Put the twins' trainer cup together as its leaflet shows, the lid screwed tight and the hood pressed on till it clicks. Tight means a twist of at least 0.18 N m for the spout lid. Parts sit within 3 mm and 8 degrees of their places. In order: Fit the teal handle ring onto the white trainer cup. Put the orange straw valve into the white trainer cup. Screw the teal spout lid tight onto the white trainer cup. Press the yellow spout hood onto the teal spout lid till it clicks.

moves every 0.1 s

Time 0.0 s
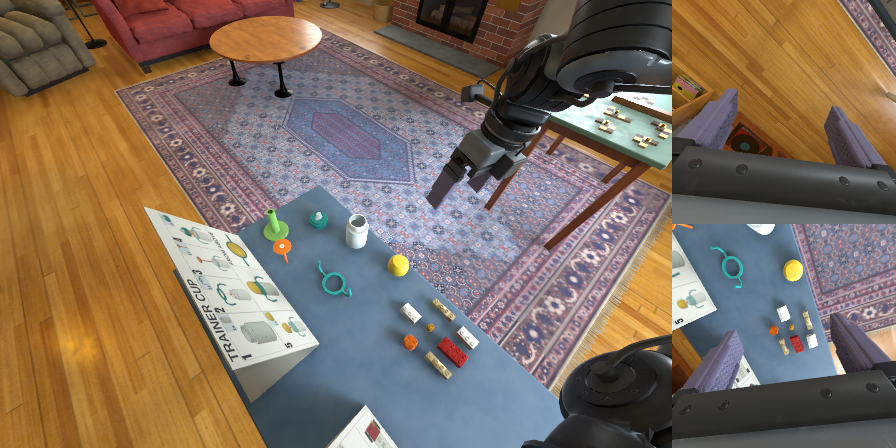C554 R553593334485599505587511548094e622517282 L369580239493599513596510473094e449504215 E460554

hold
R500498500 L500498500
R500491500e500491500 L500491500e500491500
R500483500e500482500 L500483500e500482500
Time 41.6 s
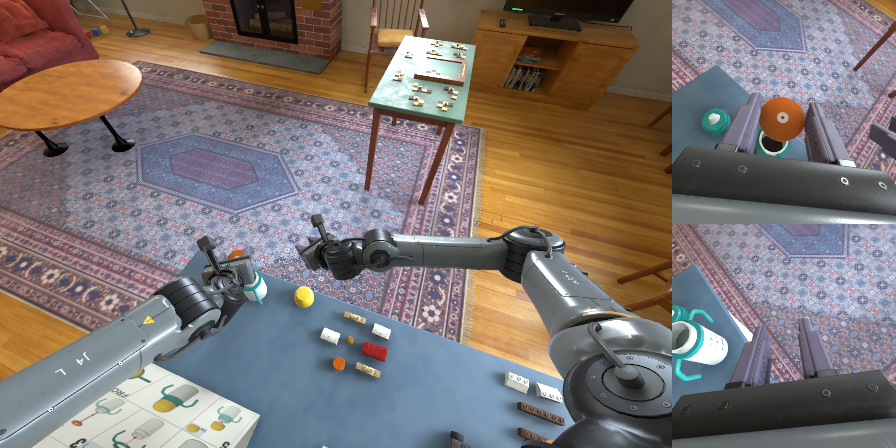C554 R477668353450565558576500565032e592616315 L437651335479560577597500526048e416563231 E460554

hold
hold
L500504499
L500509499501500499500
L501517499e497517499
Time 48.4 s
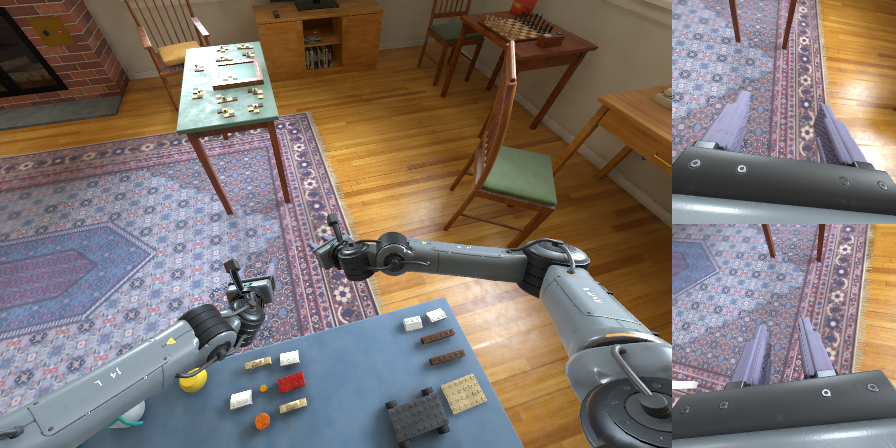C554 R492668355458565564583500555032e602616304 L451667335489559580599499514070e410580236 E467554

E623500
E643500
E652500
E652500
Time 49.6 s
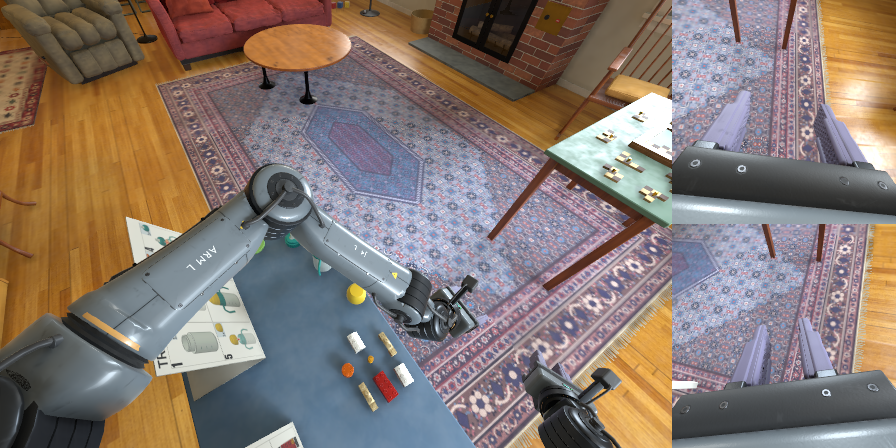C554 R616668278547565560579500439032e602616157 L583667310573559536545499411070e477580317 E538554

hold
hold
L494500502499498500514
L487499505497494500500
L476499509494490500500
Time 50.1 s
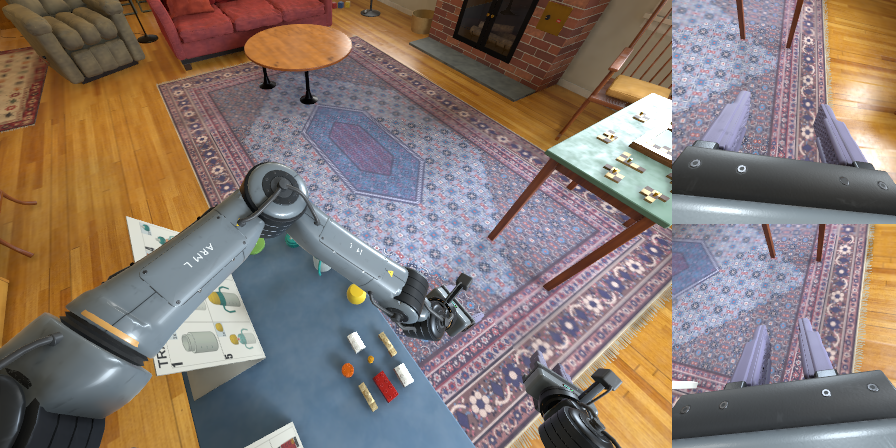C554 R616668278547565560579500439032e602616157 L579666311570560538551496414070e475581319 E538554

L468499512492487500500
L458499516491483500500
L452499518489480499500
L450500519488479499500e463509511
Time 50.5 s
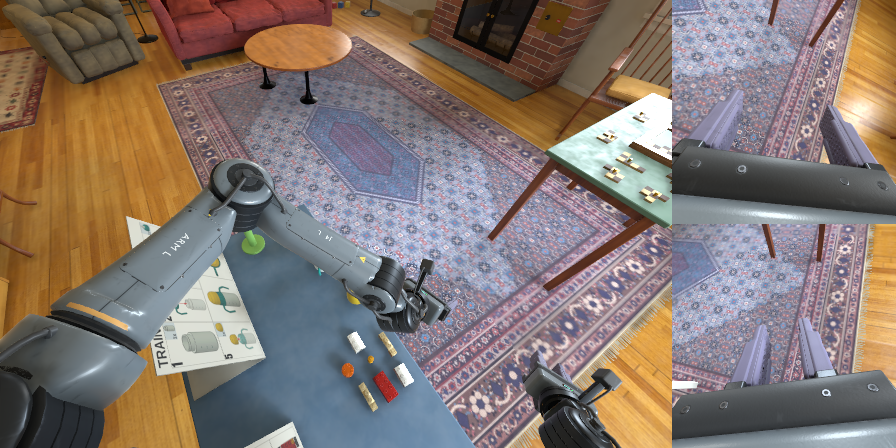C554 R616668278547565560579500439032e602616157 L560666318560566546571483432084e461584324 E538554

L449500520488479500500
L449500520489479500500
L449501520489478500500
L449501520488478500500e469505503
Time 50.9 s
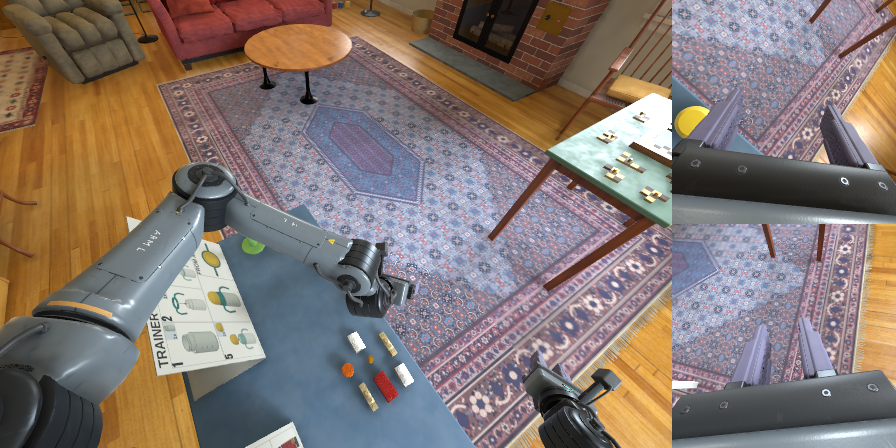C554 R616668278547565560579500439032e602616157 L538666327544574551588473462084e444588328 E538554

L450502520488478500500e470500504
L450503521488478500500
L450503521488478500500
L450504522488479500500
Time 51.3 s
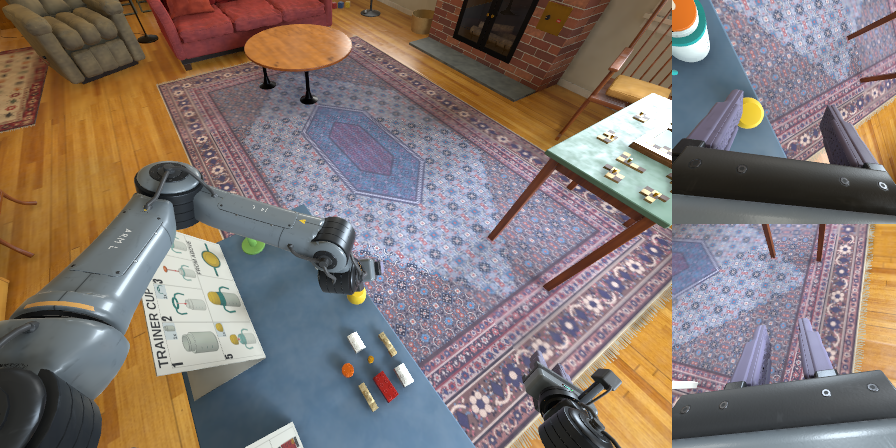C554 R616668278547565560579500439032e602616157 L516667336529583548595468498084e430588328 E538554

L451505523488479500500
L452505523488479500500
L453505524488479500500e470492496
L454507524488479500500e473492495
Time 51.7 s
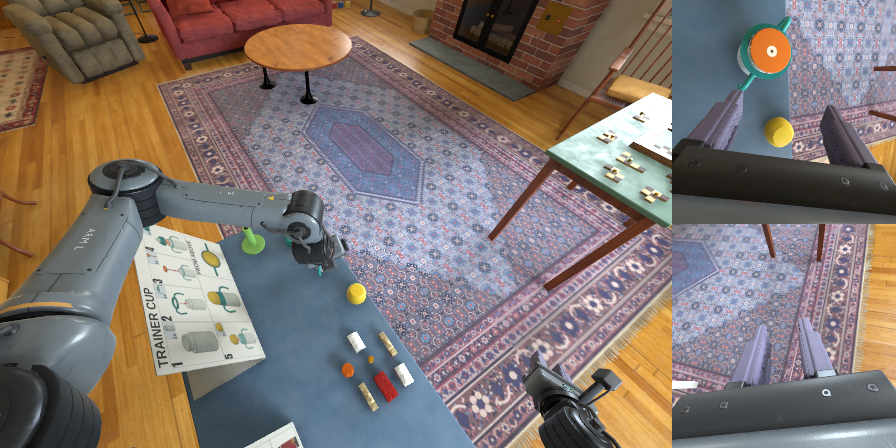C554 R616668278547565560579500439032e602616157 L494669346515591539590471533084e415585327 E538554

L455508526488479500500e475494494
L457510527488479500500
L459512529488479500500
L462515531488479500500
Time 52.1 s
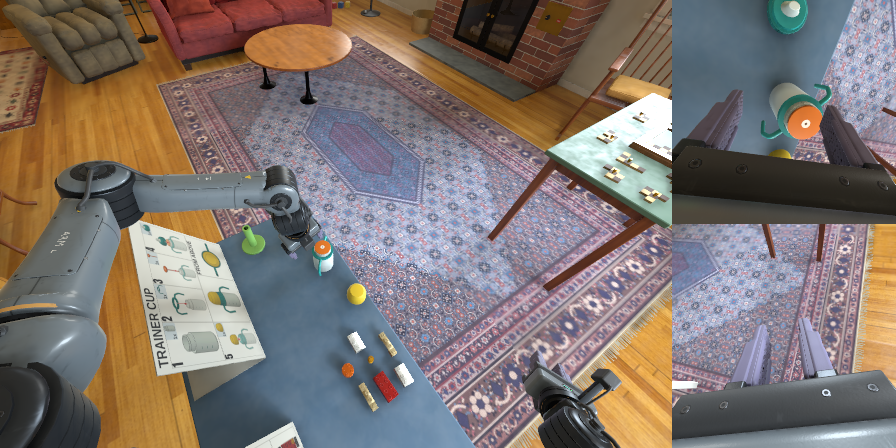C554 R616668278547565560579500439032e602616157 L475674358505597525573480565084e405584324 E538554

L467517532488479500500
L473519534489479499500
L479522535489479499500
L486522532490482500500
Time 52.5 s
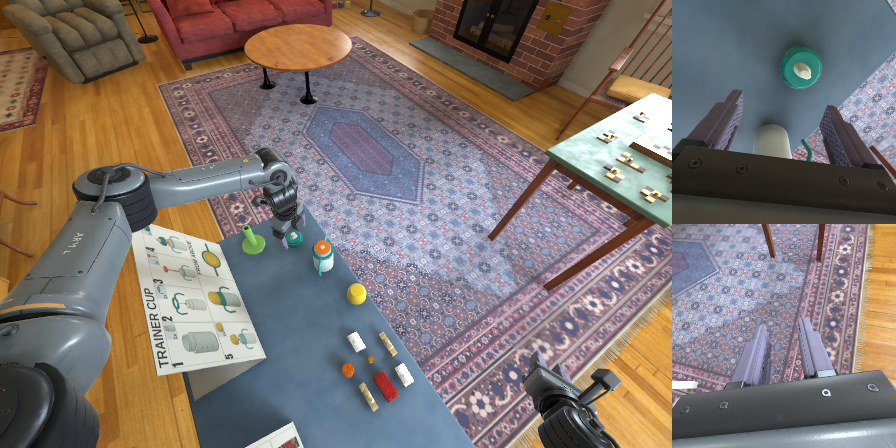C554 R616668278547565560579500439032e602616157 L464683373501600508549493587084e409587325 E538554

L492519528492485500500
L496514520495489500500
L497510512497493500500
L498505506498496500500
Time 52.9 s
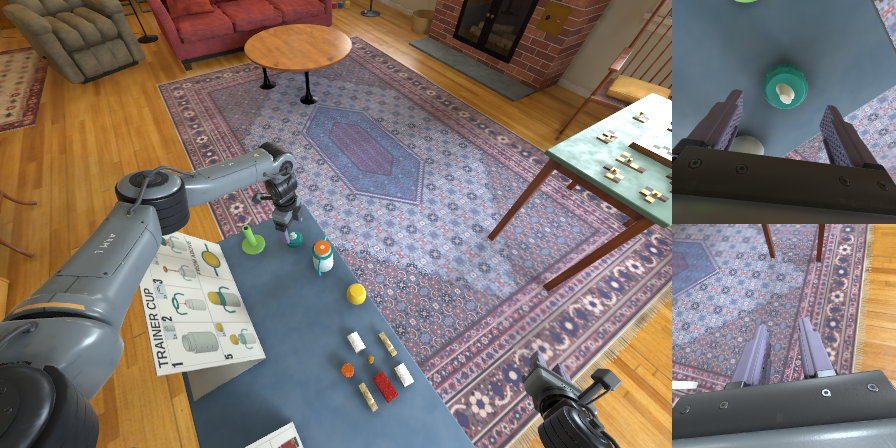C554 R616668278547565560579500439032e602616157 L462689381500600500535500594084e421591327 E538554

hold
hold
hold
L500505500
L500512500
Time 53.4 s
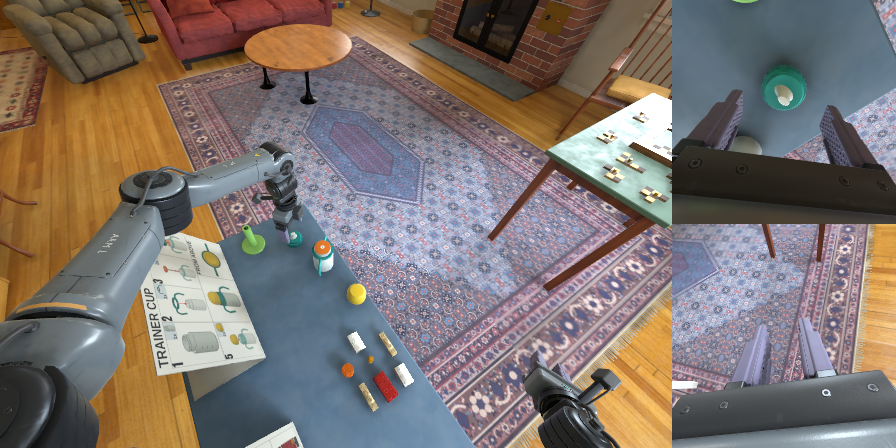C554 R616668278547565560579500439032e602616157 L462690381500600500534500594084e423592327 E538554

L501519500
L501524500
L500525500
L500523500
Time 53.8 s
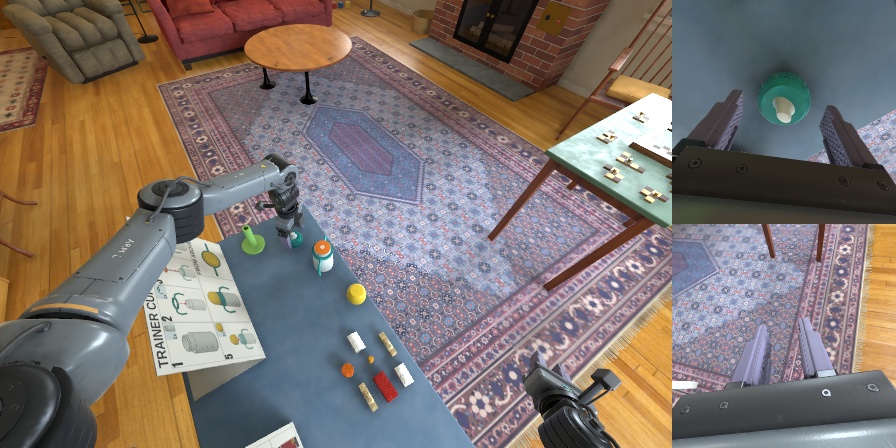C554 R616668278547565560579500439032e602616157 L463699381500600500534500594084e428597326 E538554

L500516500
L500510500
hold
hold
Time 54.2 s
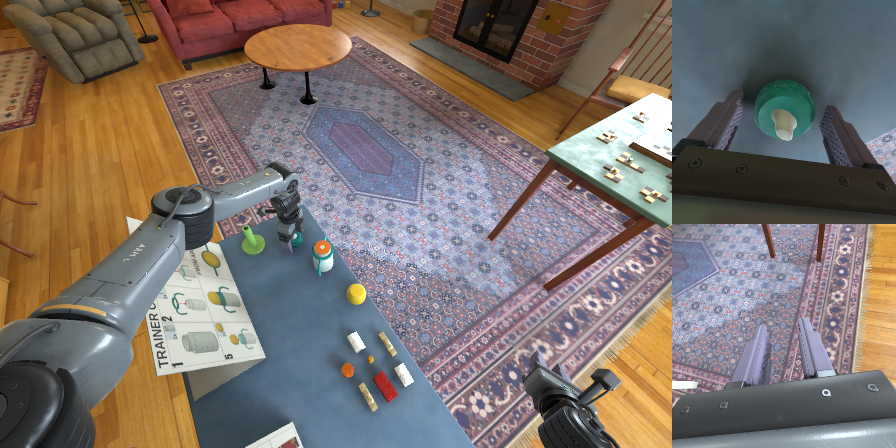C554 R616668278547565560579500439032e602616157 L463705381500600500535500594084e431600325 E538554

L499500501501500500460
L500500501501500500460
L500500500500500500460
hold
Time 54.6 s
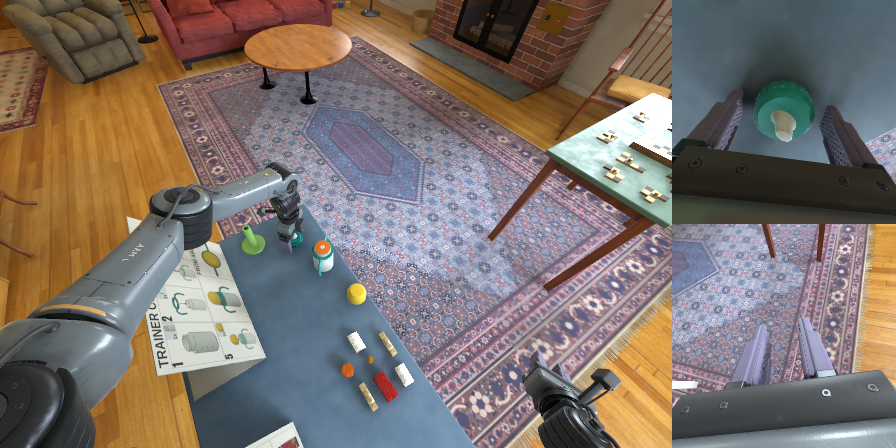C554 R616668278547565560579500439032e602616157 L463705381500600500535500594084e430600325 E538554

hold
L500500500500500500460
L500500500500500500460
L500500500500500500490
L500500500500500500490
L500500500500500500490
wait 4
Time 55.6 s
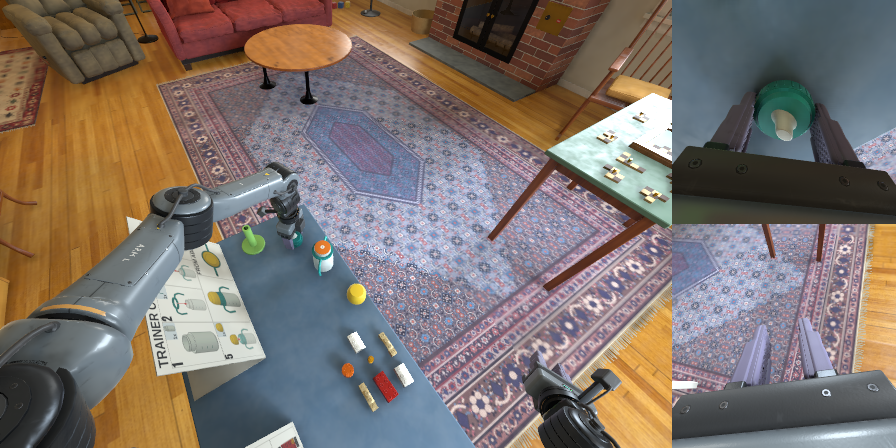C554 R616668278547565560579500439032e602616157 L463705381500600500535500594059e430600325 E538554

L500496500
L500491500
L502483500500497500500
L505475499500493500500
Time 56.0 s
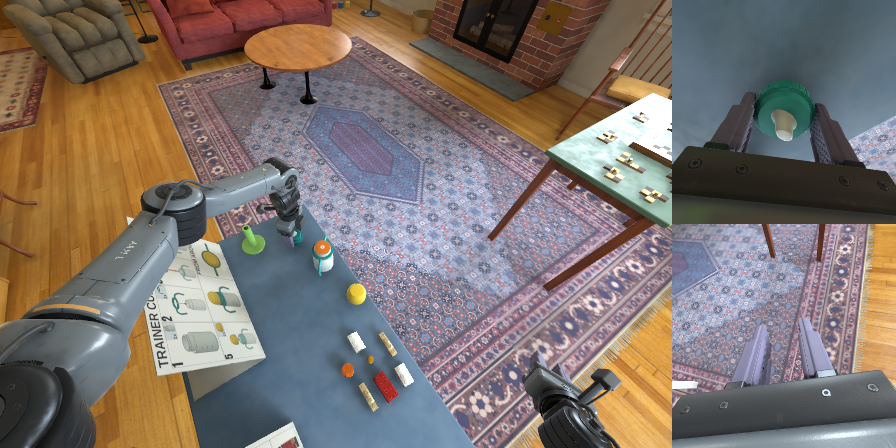C554 R616668278547565560579500439032e602616157 L463701381500600500533500594059e428598326 E538554

L509466498500488500500e490482506
L515459496499484500500
L521457494499480500500
L527458492499477500500
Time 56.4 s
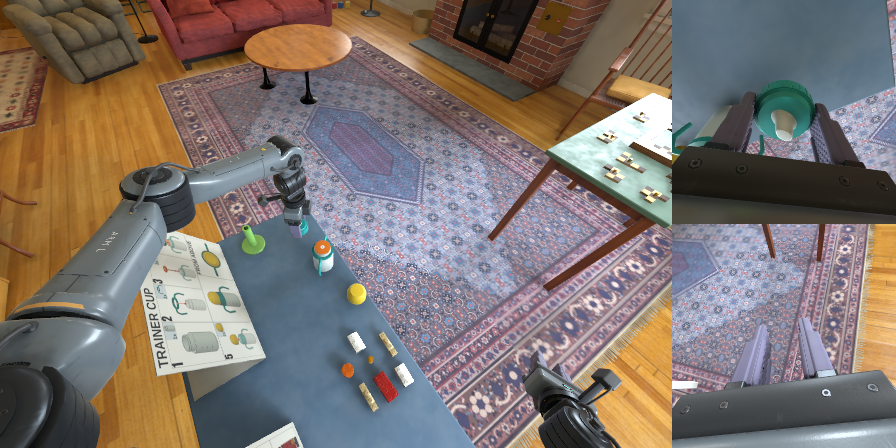C554 R616668278547565560579500439032e602616157 L471681379501600500505500600059e424590327 E538554

L533462489500475500500e511482505
L537466486500475501500e516477504
L540471484499476500500e523477505
L543477482499476500500e528479503
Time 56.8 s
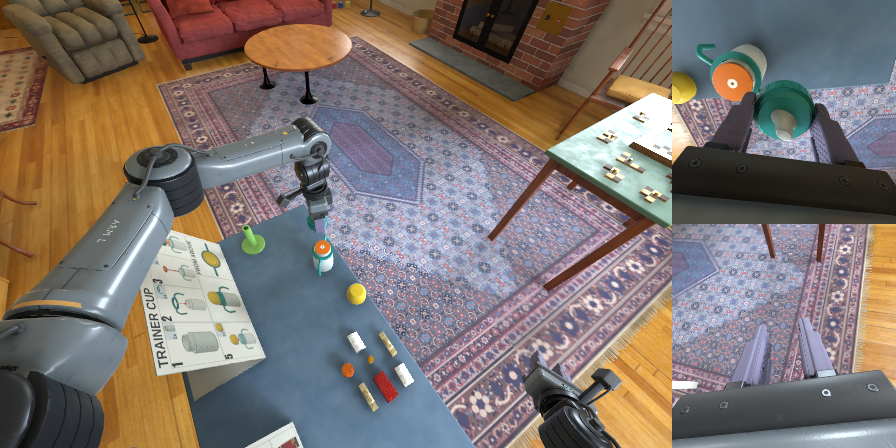C554 R616668278547565560579500439032e602616157 L488667373500600500468500595059e431581329 E538554

L545482480499475500500e532480502
L547487479500475500500e535482500
L547491478500475500500e536483497
L547494477500475500500e538486495
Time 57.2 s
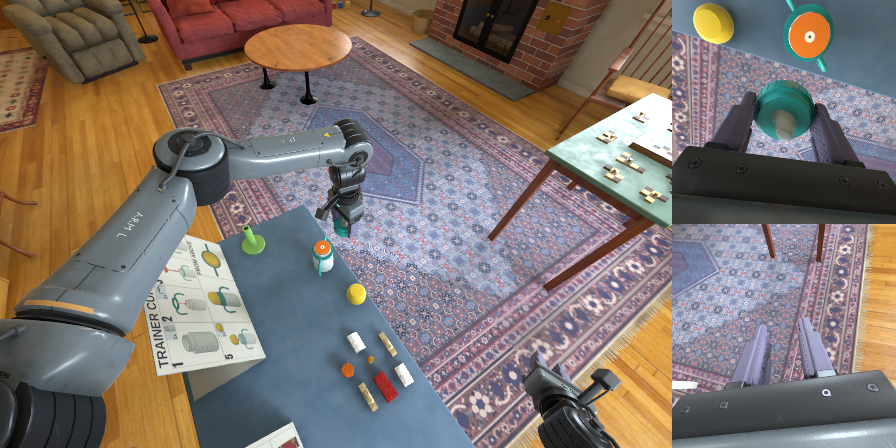C554 R616668278547565560579500439032e602616157 L508662363500600500435500576059e446573329 E538554

L547498477500476500500e540488493
L547500476500476499500e541490489
Re500499500 L547502475500475499500e540499487
L545504474500476500500e539507485
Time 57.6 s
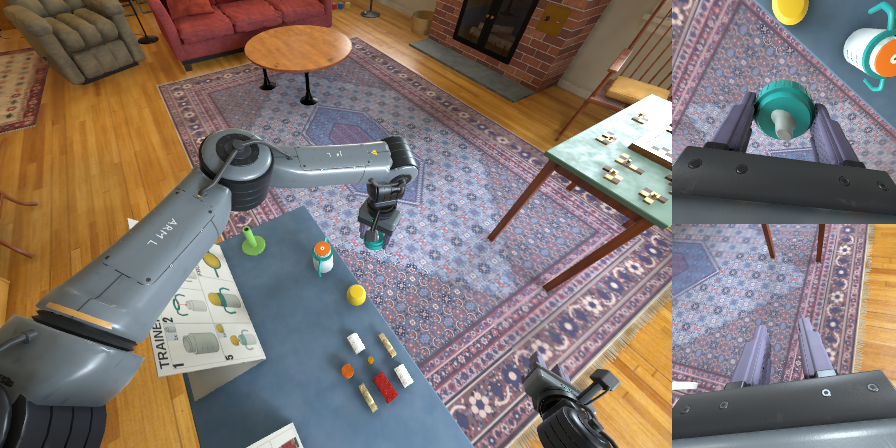C554 R616669278547564560579500439032e601616157 L527663354500600500414500551059e463571324 E538554

L538506475500479500500e533511486
L533503479500482499500
L523504485500486500500
L514502490500491500500
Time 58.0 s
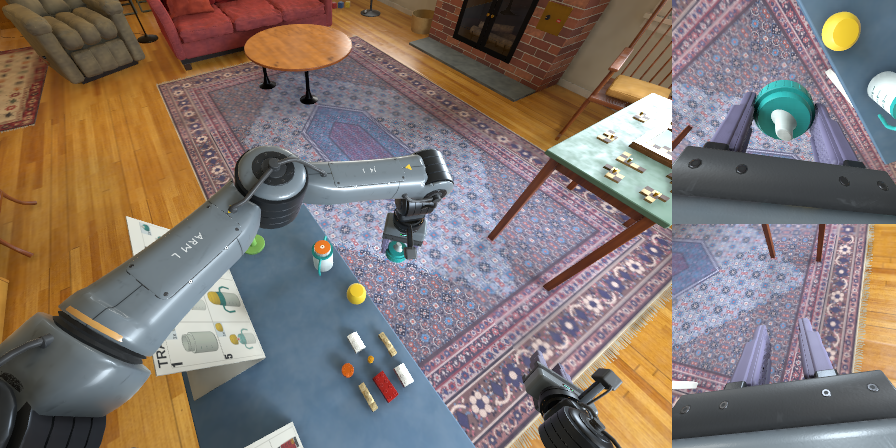C554 R616667278547565560579500439032e602616157 L542664344500600500403500524059e476573318 E538554

L506501495
hold
hold
L500500501500500500500
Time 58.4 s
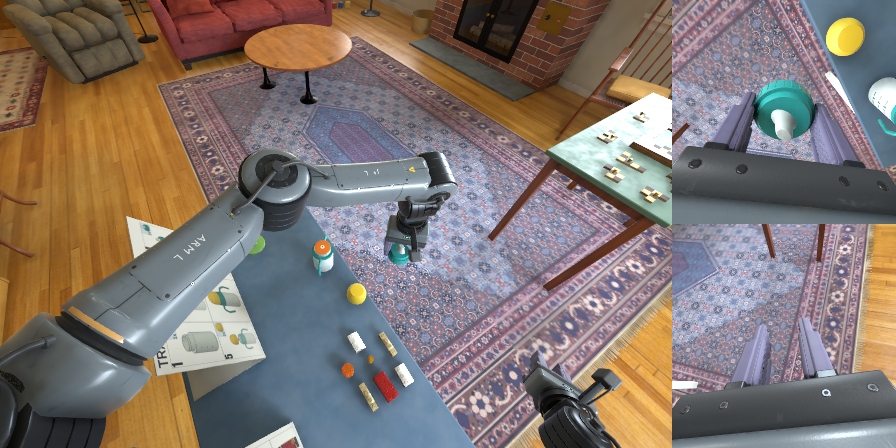C554 R616668278547565560579500439032e602616157 L542664344500600500402500522059e477574318 E538554

hold
hold
B500500501
B500500510
B500500525
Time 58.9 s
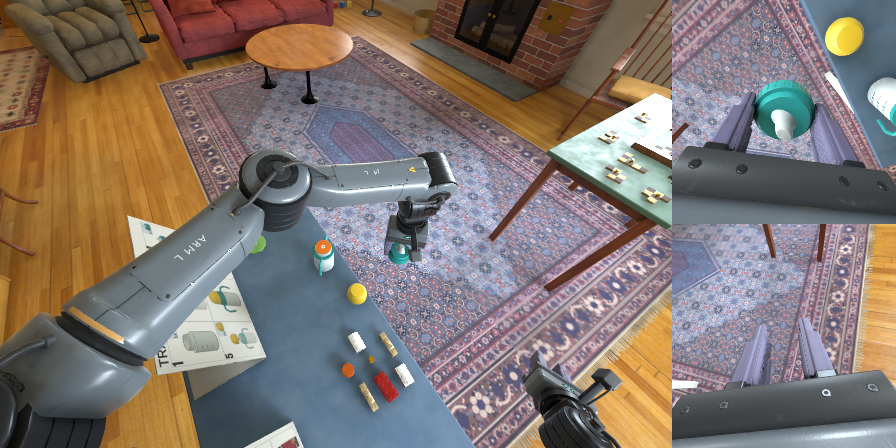C554 R616668278547565560579500439032e602616158 L543664344500600500402500522059e477574317 E538554

B500500541
B500500554
B500500563
B500500565
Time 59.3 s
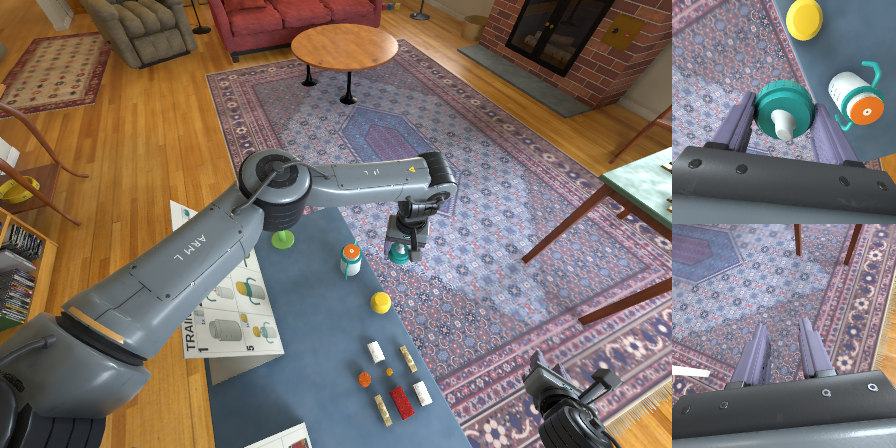C554 R616667278547565560579500439032e602616157 L542664344500600500402500522059e477574318 E538554

B500500562
B500500554
B500500541
B500500525
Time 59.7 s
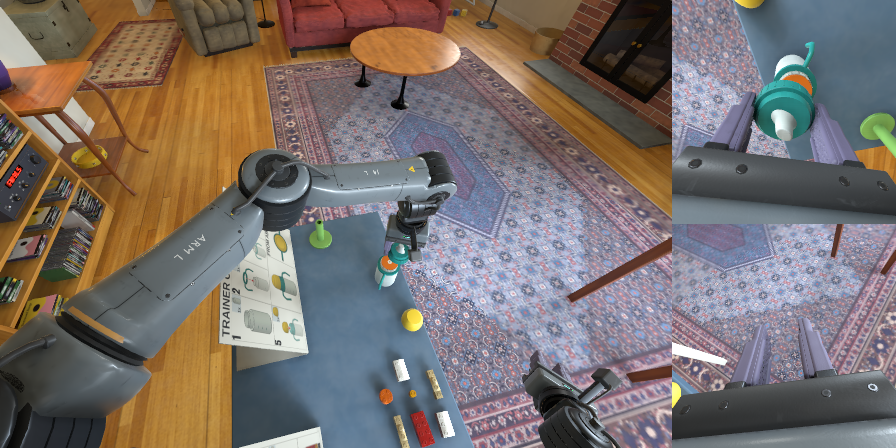C554 R616668278547565560579500439032e602616159 L542664344500600500402500522059e476574318 E538554

hold
hold
R495501503501499500540 L501506499 B500500500
R488502508502499499540 L500513500
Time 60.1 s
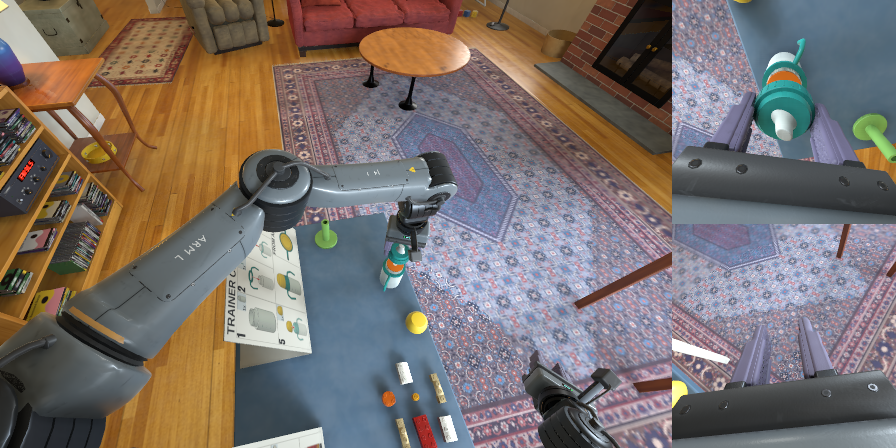C554 R615668279547564561579500439032e601616158 L543665344500600500402500522059e478574317 E538554

R478503514502498498540 L500519500
R470504519503496498540 L501521499
R464505524505495498540 L501519499
R458506528506495497540 L501515500
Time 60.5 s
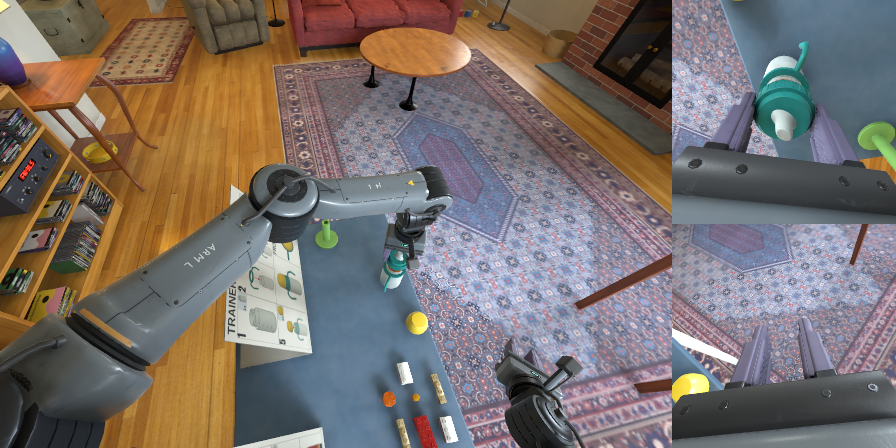C554 R603669287545560566582501443035e600620164 L543673343500600500402500522059e480580316 E538554

R455505529506495496540 L500508501
R454505529506494497540
R455506529506494497500
R455507529507495497500
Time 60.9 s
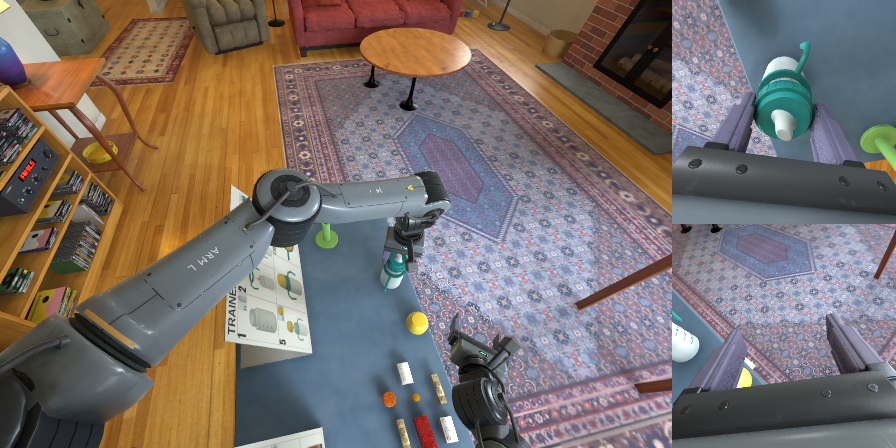C554 R583672299542552575587501451090e595626178 L543675344500600500402500522059e480581315 E538554

R455508529507495497500 L500500500
R456508529506495496500
R456509528506495496500
R455511528506494497500
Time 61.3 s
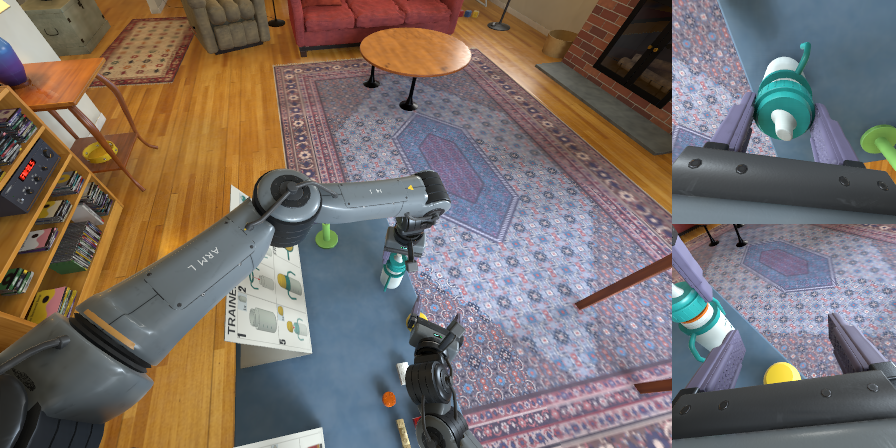C554 R563676312538542583591501458090e585631194 L543675344500600500402500522059e480581315 E538554

R456514527506494497500
R458516526506495497500
R463515523505495498500
R469513519504496498500
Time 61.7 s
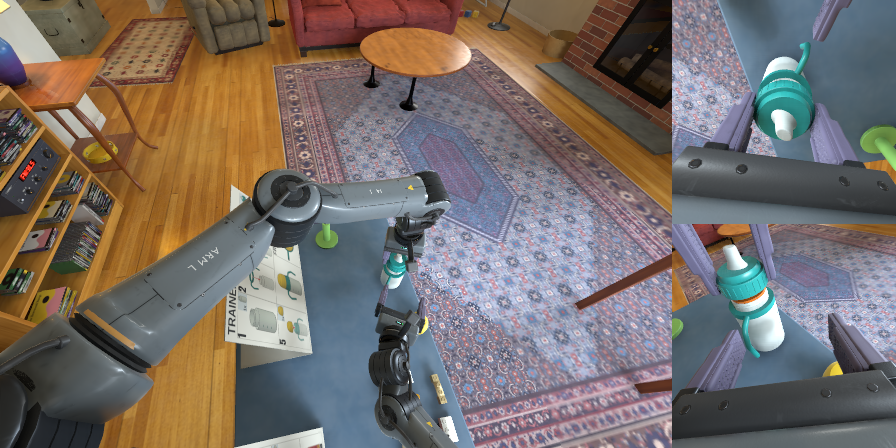C554 R545682324533533589594501465090e571636206 L543675344500600500402500522059e481581315 E538554

R479511513503497498500
R486508508502498499500
R494504503
hold
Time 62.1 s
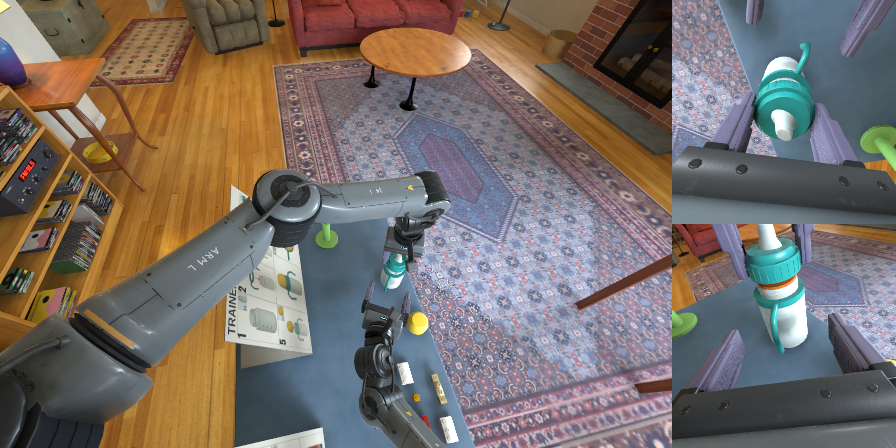C554 R538686328531529591595500468090e563638210 L543675344500600500402500522059e480581315 E538554

hold
hold
R501502504
R503505509
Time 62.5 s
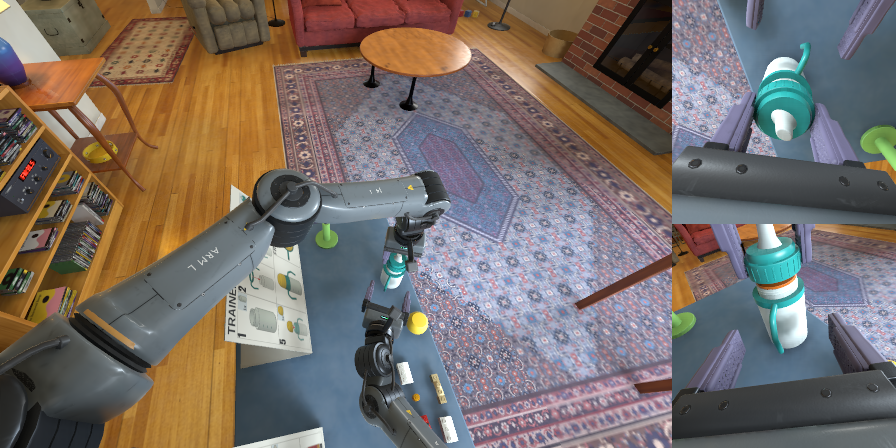C554 R538686328531529591595500468090e563638211 L543675344500600500402500522059e480581315 E538554

R505509517
R507512522
R508513524
R508512523
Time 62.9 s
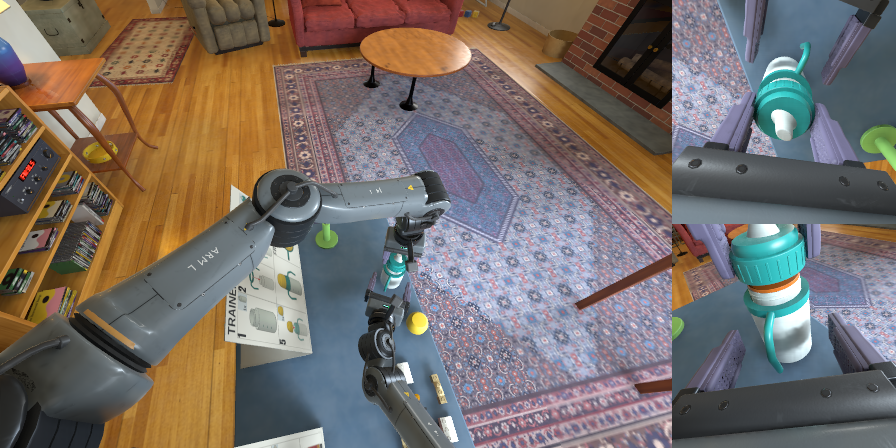C554 R541692338531529591595500468090e556637216 L543675344500600500402500522059e480581315 E538554

R507510521
R506508518
R505506512
R503504507
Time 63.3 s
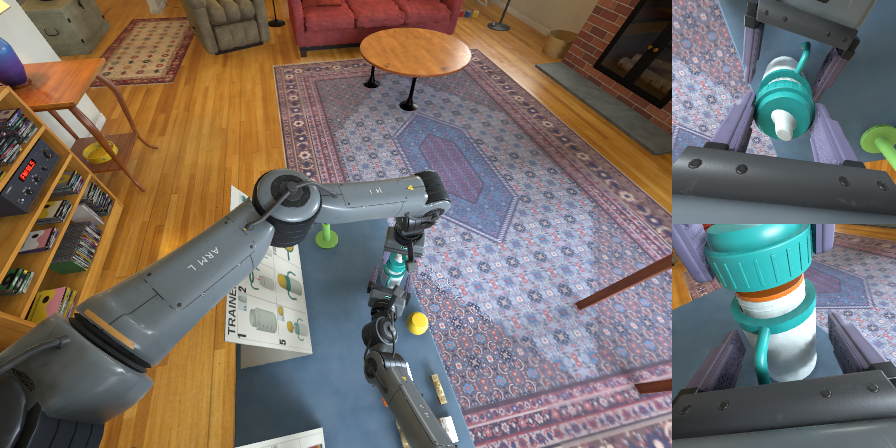C554 R544694345530529591595500468090e548635222 L543675344500600500402500522059e480581315 E538554

hold
R500500501
hold
R500500500500500500460
R500500500500500500460
R500500500500500500460
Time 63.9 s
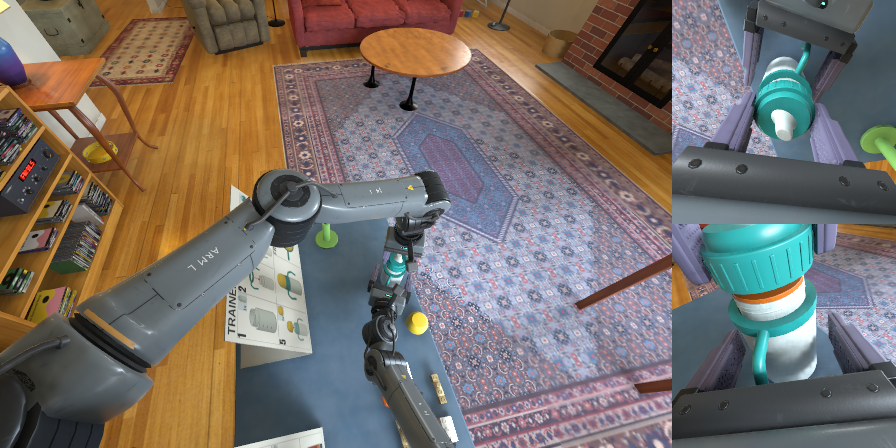C554 R544695346530529591595500468090e547635223 L543675344500600500402500522059e480581315 E538554

R500500500
hold
R500500500500500500460
R500500500500500500460
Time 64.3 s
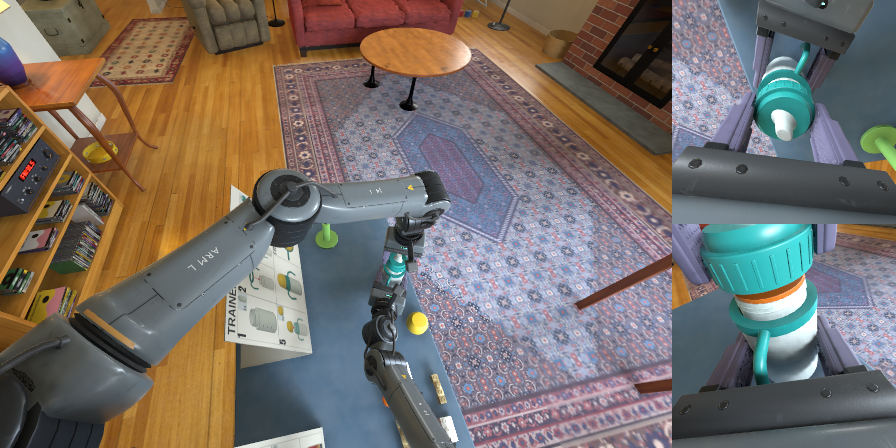C554 R544695346531529591595500468063e547635223 L543675344500600500402500522059e480581315 E538554

R500500500500500500490
R500500500500500500490
R500500500500500500490
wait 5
L500501500
L500502500
L500505501
L500507501
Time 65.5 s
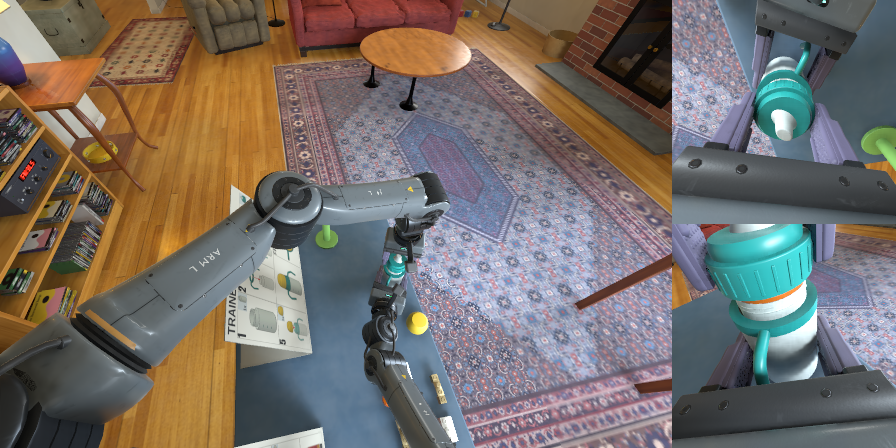C554 R544695346531529591595500468063e547635223 L543677344500600500402500522059e481582315 E538554

L501508500
L501509501
L500508501
L500506500
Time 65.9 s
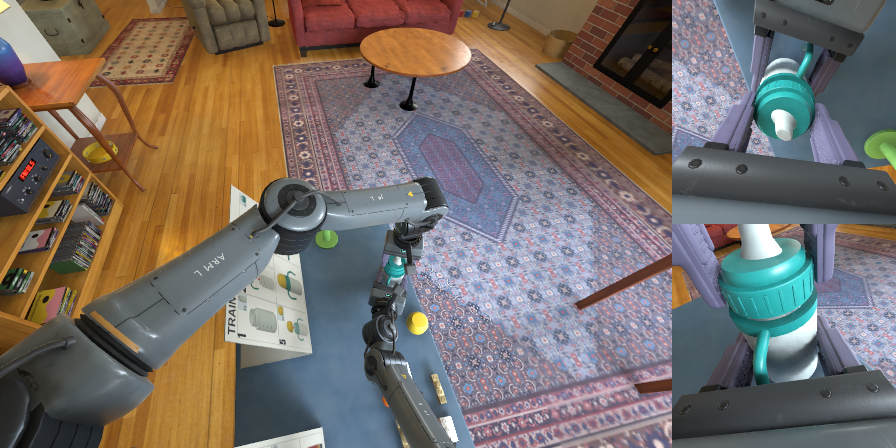C554 R544695346531529591595500468063e547635223 L543680344500600500402500522059e482584313 E538554

hold
hold
L499504500500522499504
L499504500500545499500
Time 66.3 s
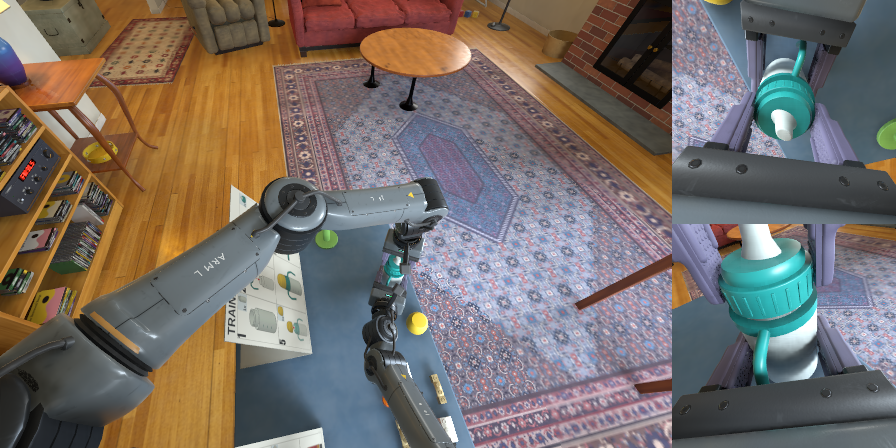C554 R544695346531529591595500468063e547635223 L543680344500600500410500544059e482583313 E538554

L499504500500553500500e502489500
L500504499501553500500e502487500
L499504499501553500500e502490501
L499504500500553500500e502494499
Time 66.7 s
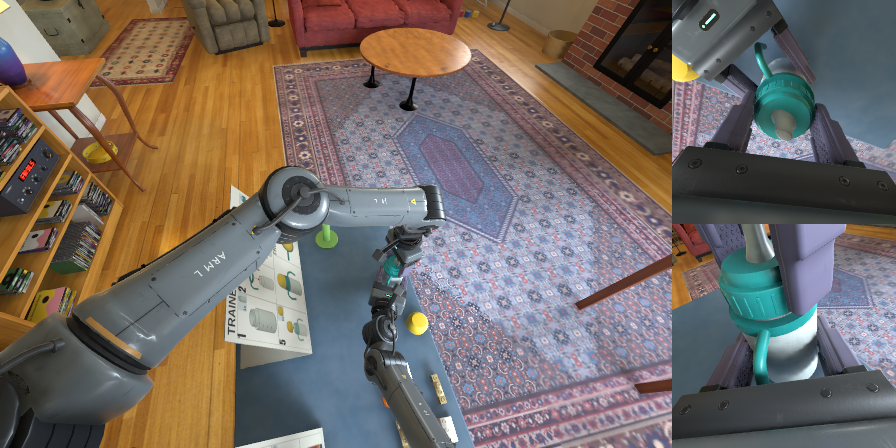C554 R544695346531529591595500468063e547635223 L543680344500600500469500595059e483578314 E538554

L499504500500554500500e502499500
L499504500500553500500e501500499
L499504500500553500500e501501499
L499503500501554500500e500504501
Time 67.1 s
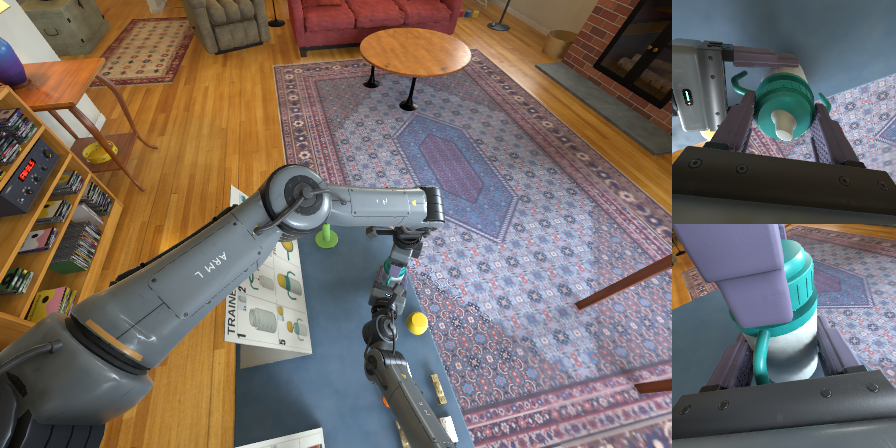C554 R544695346530530591595500468063e547635223 L544680344500600499547500588059e483577313 E538554

L499503500501554500500
L499503501501553500500e499501500
L499503501501553500500e500504501
L499503501500553500500
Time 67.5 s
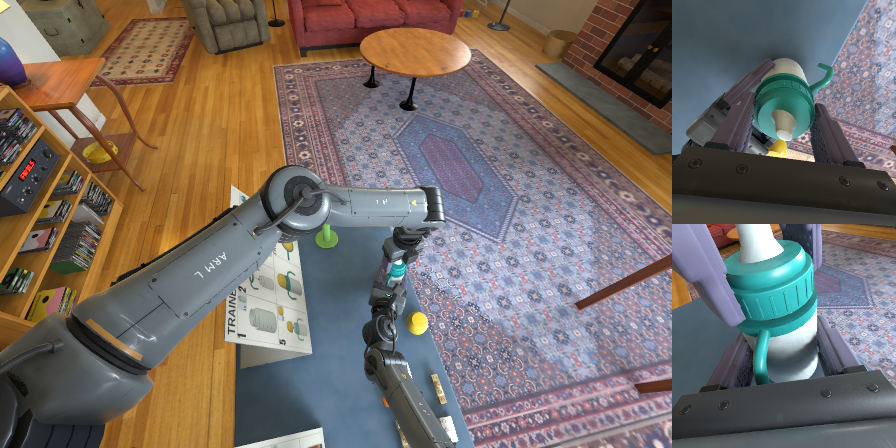C554 R544695346531529591595500468063e547635223 L543680344500600500596500528059e483577313 E538554

L499503501500553500500e500501499
L499503501501553500500
L499503500501554500500e500503501
L500503501500554500500e499504500
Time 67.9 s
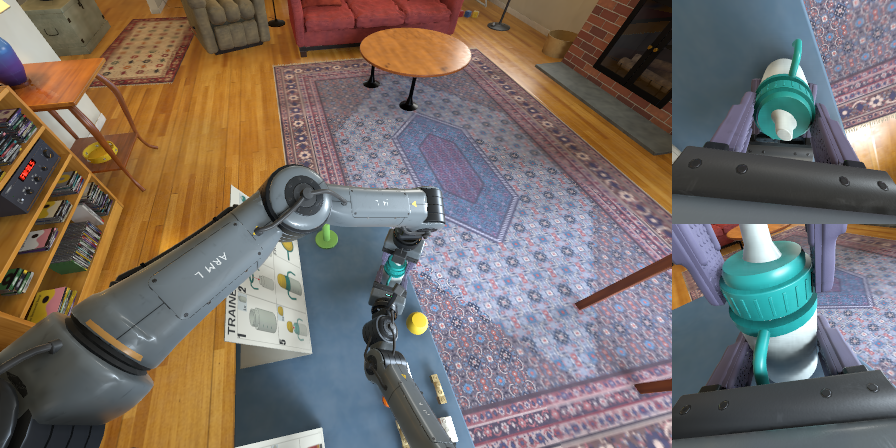C554 R544695346531529591595500468063e547635223 L543680344500600500587500450059e483577313 E538554

Re501500500 L500503501500553500500e499502500
L500502500500553500500e500502499
Re495496500 L499503500500553500500e500502500
L499502501500553500500e500501499
